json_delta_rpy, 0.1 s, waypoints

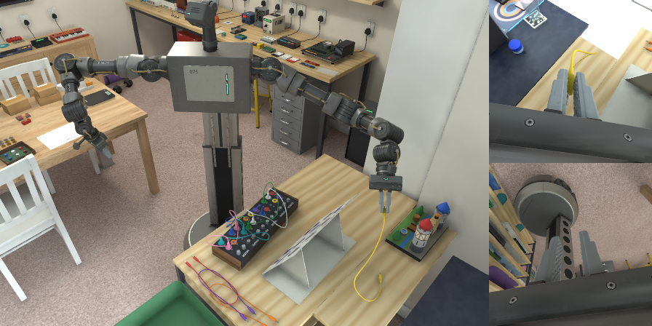R 218 -509 1036, -24 20 -95, -62 -79 -1, 24. L 622 690 1146, 77 -6 -64, -22 -96 -17, 10. Base. Camera 1614 288 2115, -78 -8 -62, -8 100 -2

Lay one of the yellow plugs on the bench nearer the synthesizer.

{"right": {"position": {"x": -0.2, "y": -0.4, "z": 0.0}, "rotation": {"roll": 0.1, "pitch": -0.2, "yaw": 0.0}}, "left": {"position": {"x": -49.0, "y": 6.1, "z": 70.4}, "rotation": {"roll": 20.2, "pitch": 4.2, "yaw": 0.2}, "grip": 0.00}, "base": {"forward": 0.9, "left": 0.0, "turn_left": 0.0}}
